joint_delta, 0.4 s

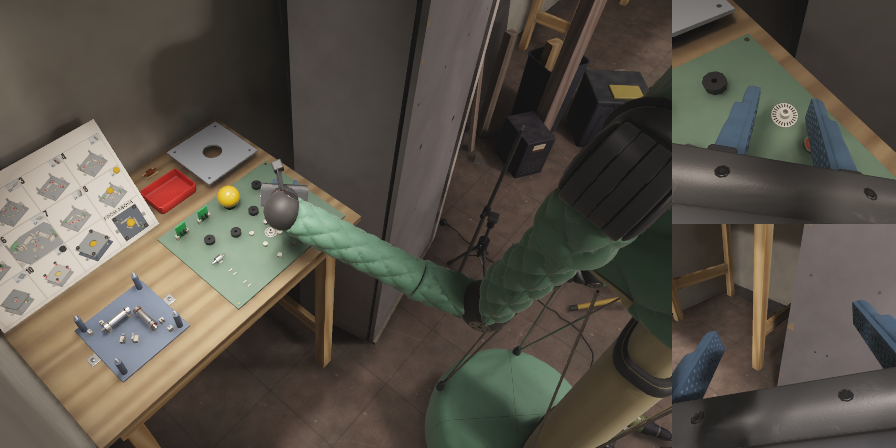R joints -44 21 -20 101 164 -29 -7, 243 -121 693, 80 58 -14, 59 -73 34, 110. L joints 8 -7 25 106 43 -83 113, 749 296 939, 65 -56 -51, -68 -73 -8, 40. Torso joints 891. Base. Camera -17 894 1983, 44 -45 -78, -69 -72 3

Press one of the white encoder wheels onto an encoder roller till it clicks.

L489501480464509550537500 B500500500
